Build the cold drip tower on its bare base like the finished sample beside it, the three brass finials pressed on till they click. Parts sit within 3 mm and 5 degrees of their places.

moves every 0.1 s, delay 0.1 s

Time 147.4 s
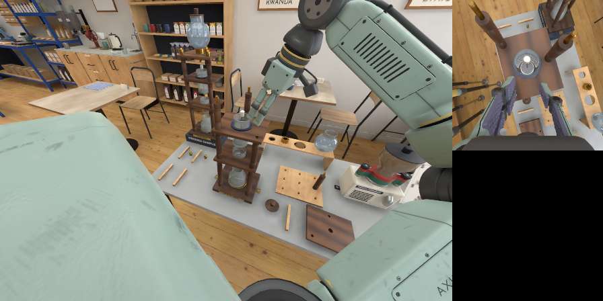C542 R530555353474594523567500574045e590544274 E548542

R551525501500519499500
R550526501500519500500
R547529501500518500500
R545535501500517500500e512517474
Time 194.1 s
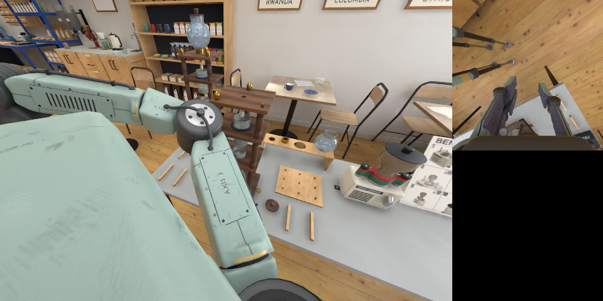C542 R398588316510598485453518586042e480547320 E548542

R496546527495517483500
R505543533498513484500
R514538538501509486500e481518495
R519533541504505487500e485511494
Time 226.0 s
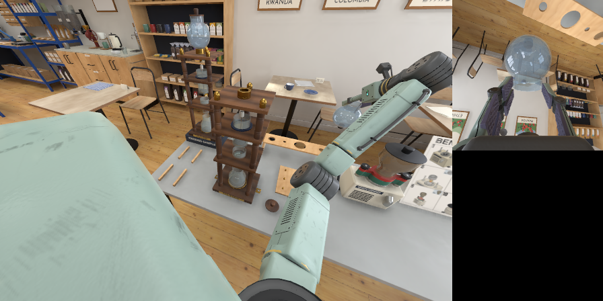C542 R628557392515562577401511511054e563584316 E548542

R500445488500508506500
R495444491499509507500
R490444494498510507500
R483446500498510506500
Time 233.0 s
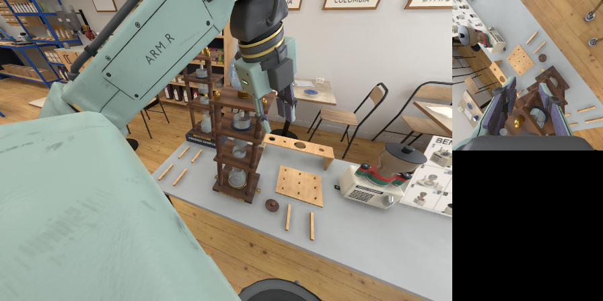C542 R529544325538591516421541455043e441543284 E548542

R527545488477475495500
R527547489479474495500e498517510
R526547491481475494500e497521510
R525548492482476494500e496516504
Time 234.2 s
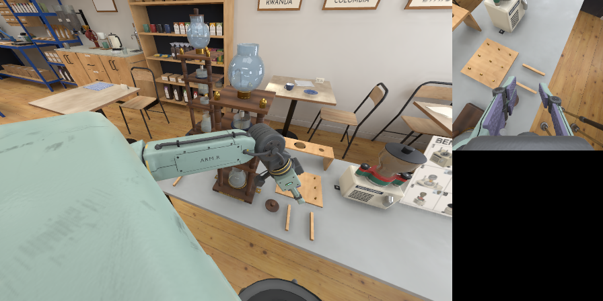C542 R556609319556583503514494401043e437554284 E548542

R489550520504485494500e493508490
R485547522506487495500
R483541522507489495500
R484534519506492496500
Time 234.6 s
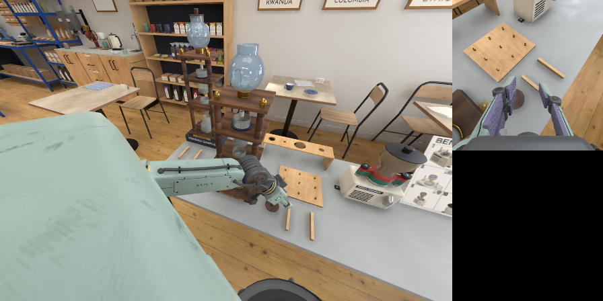C542 R552629327561577518533496406043e433560281 E548542

R489519512504496498500
R495507505
hold
hold
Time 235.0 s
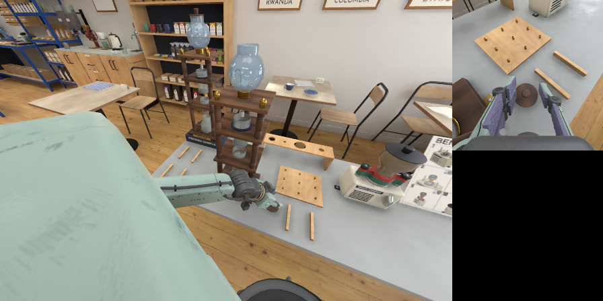C542 R548636331562574525538499407043e432564279 E548542

hold
R500506503
R500513504
R500516503
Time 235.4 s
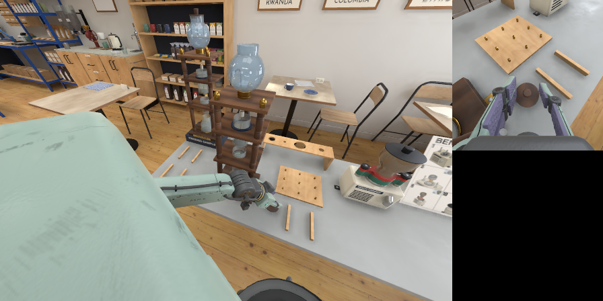C542 R548637331562574525538500407043e432564279 E548542

R500514501e499507503
R500508500
R500504500500499500469
hold
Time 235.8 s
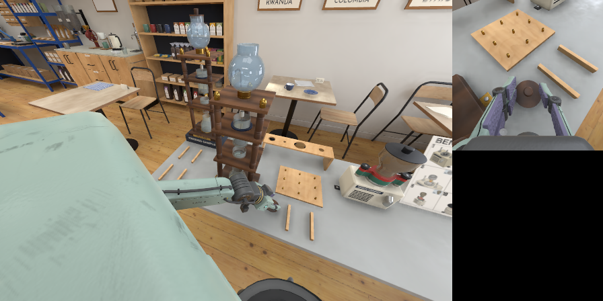C542 R548642332562574525538500407043e432568281 E548542

hold
hold
hold
hold
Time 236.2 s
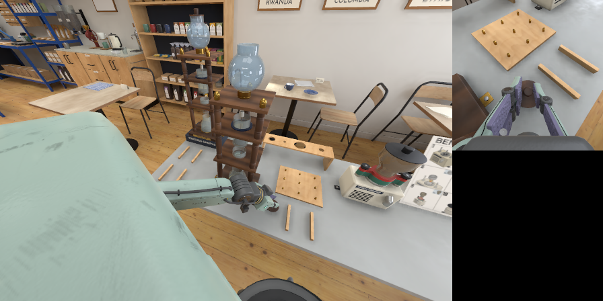C542 R548642332562574526539500408018e432569281 E548542

hold
R501491501
R504480502500500500493
R515471505500500500504
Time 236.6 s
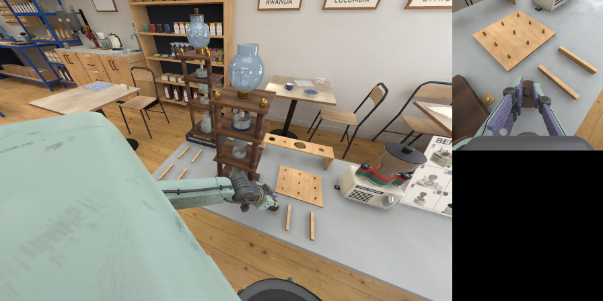C542 R549638332562574526539500408018e432566281 E548542

R527467507e516482523
R534464508e522480529
R535463506e522480527
R534460500e521479522
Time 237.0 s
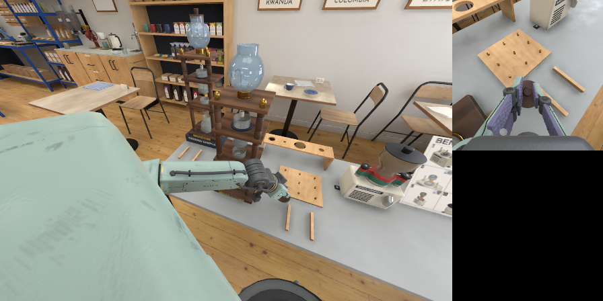C542 R561624335561575525539500408018e440558291 E548542

R529460493e519477515
R525460484e515479509
R522462477e509494508
R518464472e507496506
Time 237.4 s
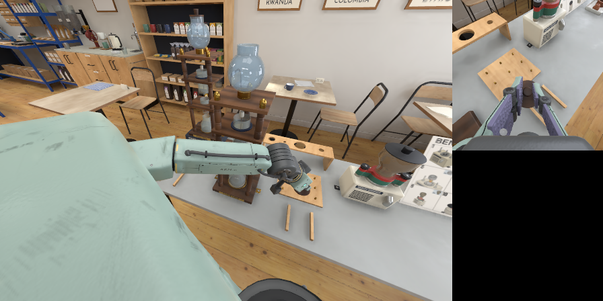C542 R572608329561575526539500408018e446550296 E548542

R515466469e505490502
R511472474e506494504
R508480480500501500500e504506508
R504490491e502509507
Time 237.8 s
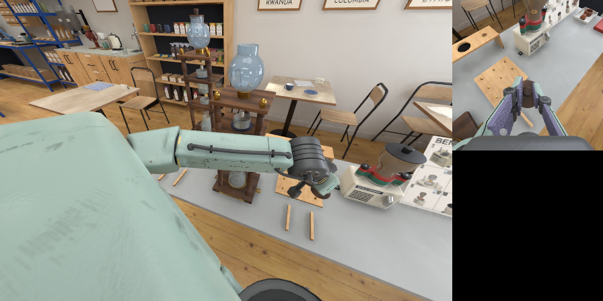C541 R577597319561574526539500408018e448547297 E548542

hold
hold
R500500500
B501501500
B509504500
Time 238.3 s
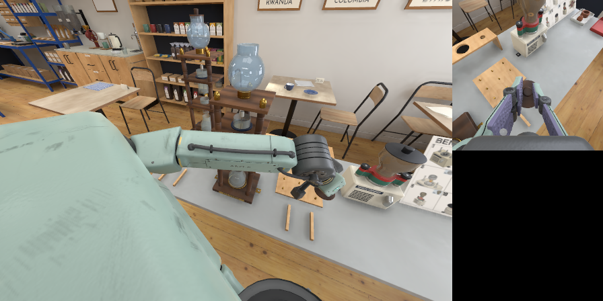C542 R577595318562575525538500408018e449550299 E548542

B523509501
B535514501
B538515501
B530513501
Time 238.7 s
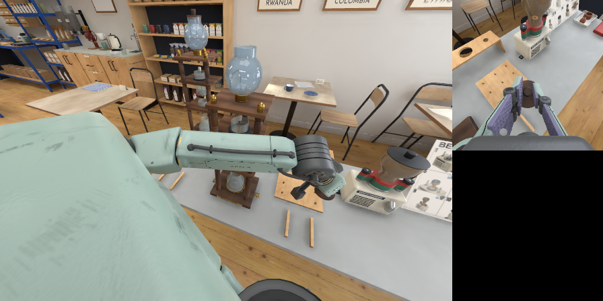C542 R577595318562575526538500408018e450549301 E548542

B514506501
hold
hold
hold
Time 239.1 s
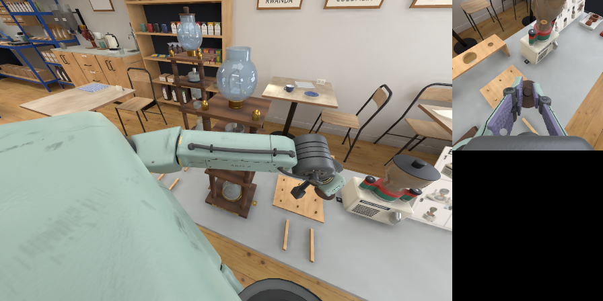C541 R577595318562574525538500408018e449550299 E548542

hold
hold
hold
R494488502500499500500
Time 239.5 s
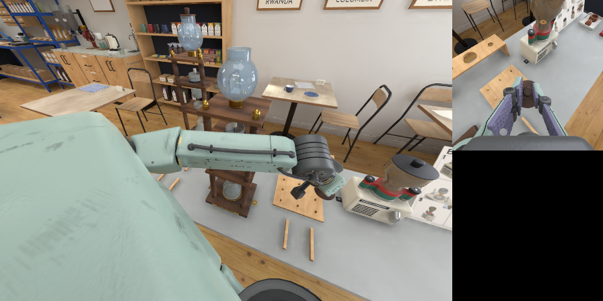C542 R577595318562575525538500408018e449550299 E548542

R488475505501498499500
R482462507501497498500e485499481
R480455509501496498500e486499481
R478452509501496498500e487500482
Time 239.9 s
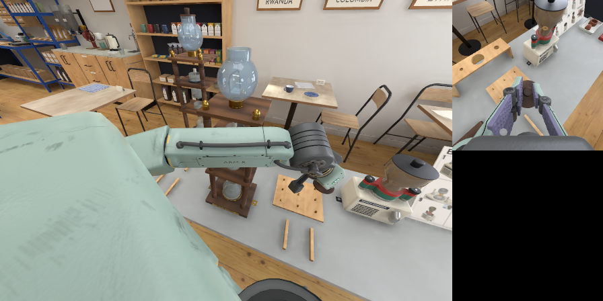C542 R573586319562573528541500409018e445550294 E548542

R477450510501496498500e489499484
R477451510501496498500e492497486
R477450510501496498500e494495487
R478452509501496498500e496494489
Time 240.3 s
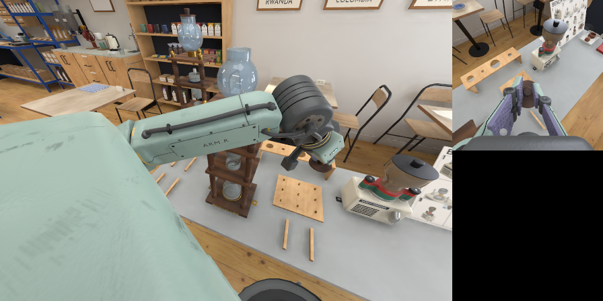C542 R563566323562571532546500411018e440549288 E548542

R477450510501496498500e498492490
R477451510501496498500e499491491
R478452510501496498500e501489492
R478451509502496499500e502487493
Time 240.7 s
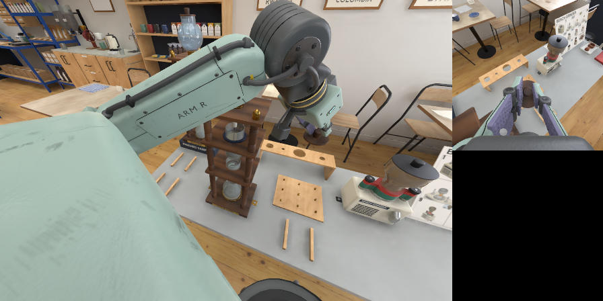C542 R553543327562569537551500414018e439545282 E548542

R477451509502496499500
R477450509502496498500e507493507
R478452510501496498500e509493510
R478451510501495498500e514494517
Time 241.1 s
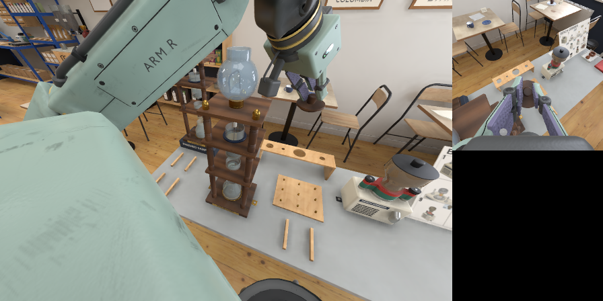C542 R543523331562566542556501417018e442541284 E548542

R477452510501495498500e517495522
R474455511502496498500e517496521
R469461514501496498500e514495515
R464471516501497499500
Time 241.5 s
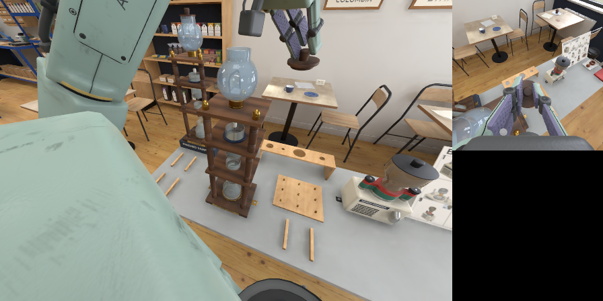C542 R534505334561565546560500420018e447539290 E548542

R462483518501498499500
R459492519501498500500e492502491
R459497519e490502488
R466499515e492502491
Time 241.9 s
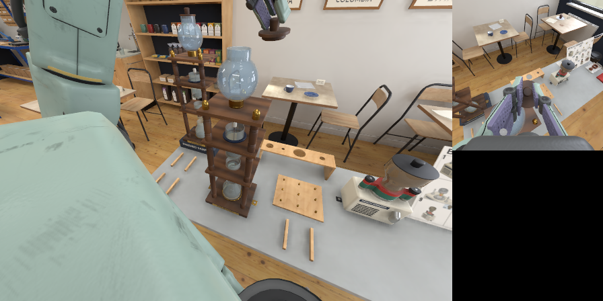C542 R517497342561563548562500422018e447539289 E548542

R474499511500499500500
R486500507
R493500503
R498500501
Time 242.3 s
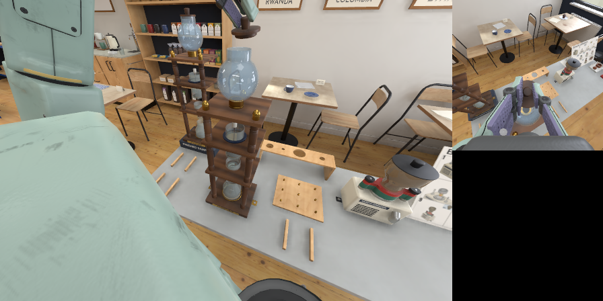C542 R507497346560563549563500422018e445540288 E548542

hold
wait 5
R500500499
hold
hold
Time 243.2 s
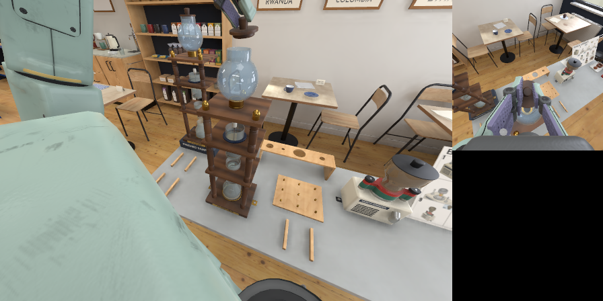C542 R507496346560563549563500423018e445540288 E548542

hold
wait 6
Re502504505
Re506507513
Re509509518
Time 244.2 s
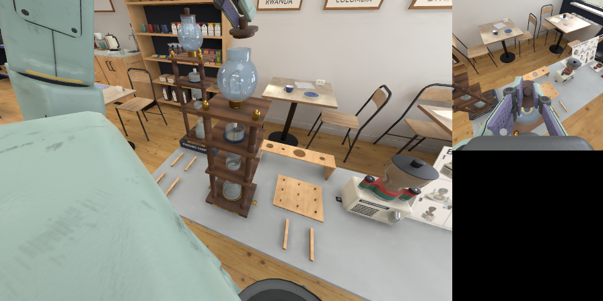C542 R507496346560563549563500423018e446541291 E548542

R498504500498500502500
R495509498495500506500
R496511498493500508500
R500511500493500508500
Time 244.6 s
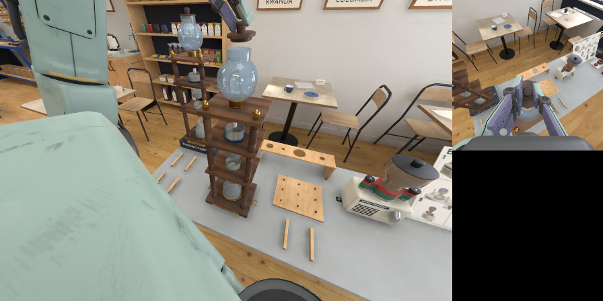C542 R506499346557568546563500422018e448542293 E548542

R502510501496500506500
R501510500e497501497
R499508500e494503495
hold
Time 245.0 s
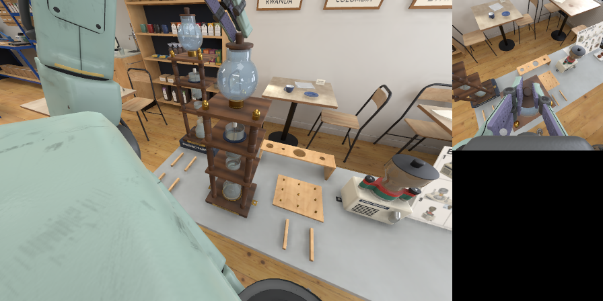C542 R506503346552574543563500423018e448540292 E548542

R500501500
hold
R500501500500500500510
R500500500
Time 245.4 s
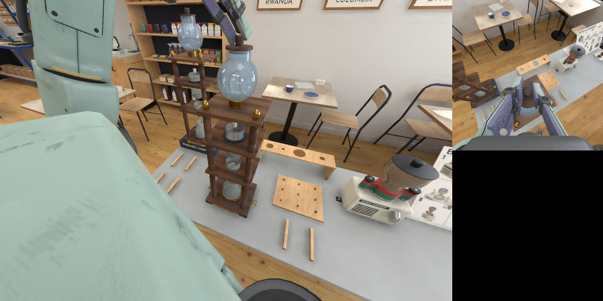C542 R506503346552574543563500422018e448540292 E548542

R500498500500500500514e499496495
R500497500e500495496
R500497500e502498501
Re503500505
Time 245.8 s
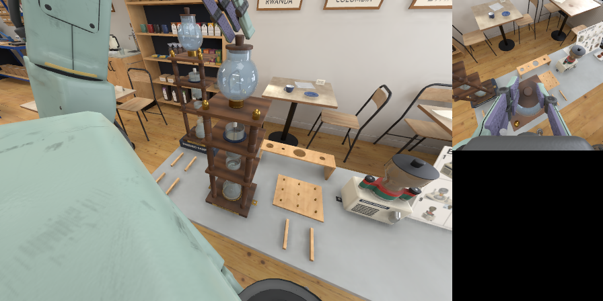C542 R506502346552574543563500422033e448539292 E548542

R500499501
hold
hold
R494498494502500497500e490503490
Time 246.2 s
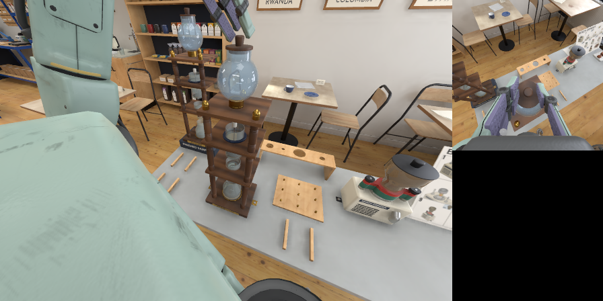C542 R506502346552574543563500422033e449539292 E548542

R487497489504500494540e481507479
R481496485506500493540e476510472
R480496483506500493540e477512472
R477498481506500492540e478518477
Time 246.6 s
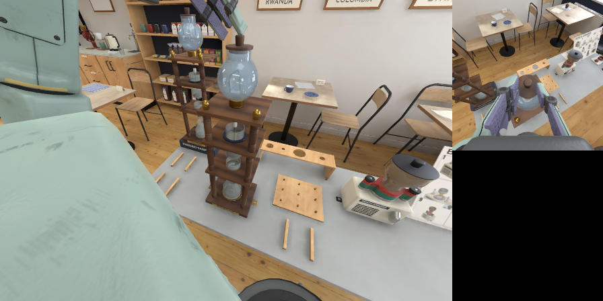C542 R500501340558566548563500423033e440543282 E548542

R473501478506500492540e479525481
R470502477506500492540e481529483
R471502477506500492540e485529489
R476502480505500494540e490526495
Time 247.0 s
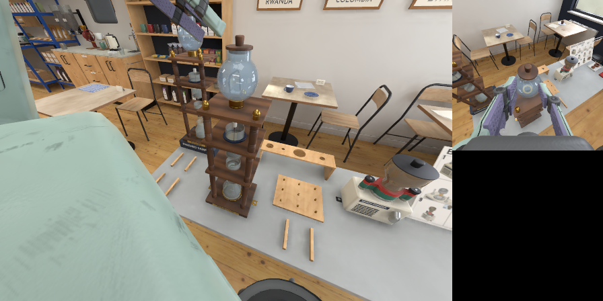C542 R488501331565554553564500423049e433554276 E548542

R482502485503501496540e495520501
R490501492502501498532e499511504
R497500498500500499500
hold
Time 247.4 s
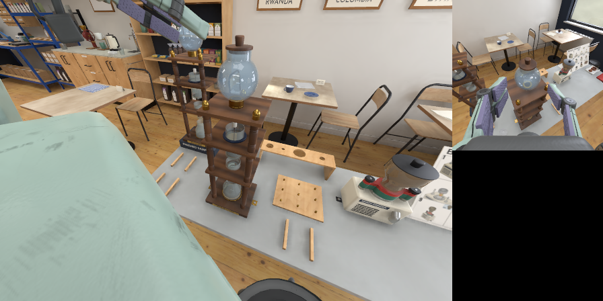C542 R483502327567549555563500423080e431559276 E548542

hold
R500500500
hold
hold
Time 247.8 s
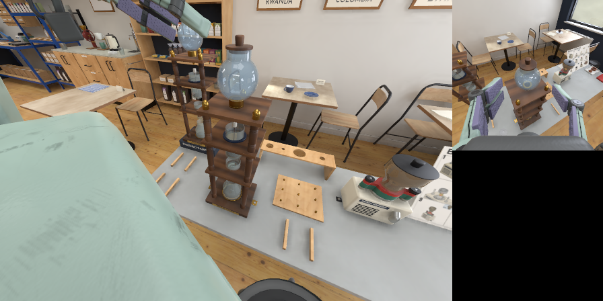C542 R483501327567550555563499423090e431559276 E548542

hold
hold
hold
hold
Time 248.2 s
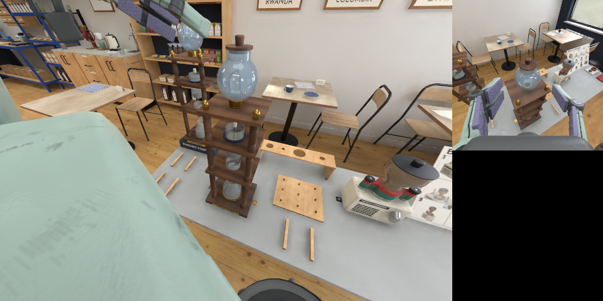C542 R483501327567550555563499423090e431559276 E548542

hold
hold
hold
hold
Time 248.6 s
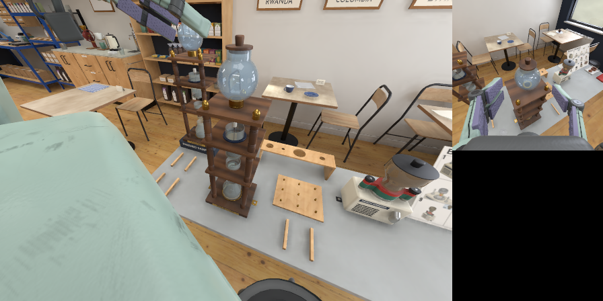C542 R483501327567550555563499423090e431559276 E548542

done
